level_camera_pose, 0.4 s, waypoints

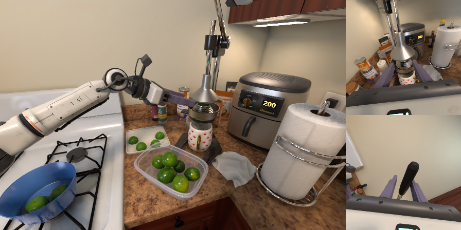R 57 -126 416, -47 -10 88, 50 -85 18, 45. L 50 206 501, 82 39 42, 45 0 -89, 64. Base. Head 0 29. Camera 1378, 0 48 88, 100 0 0
R514468354453490588550415518045 L513552375582539542545500411064 B500500500 E500500

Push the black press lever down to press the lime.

R523453367459483590573435521044
